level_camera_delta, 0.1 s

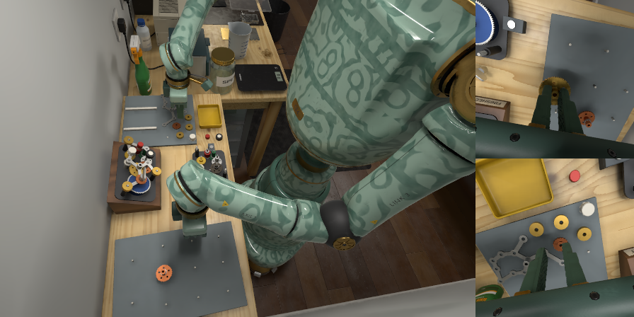R -110 656 592, -2 100 -1, 9 -1 -100, 22. L -31 635 211, 0 100 0, 14 0 -99, 11. Base. Camera 731, 10 84 54, 99 -12 0

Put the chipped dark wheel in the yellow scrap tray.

R532490455500473500500 L497522481500500500489 B500500500
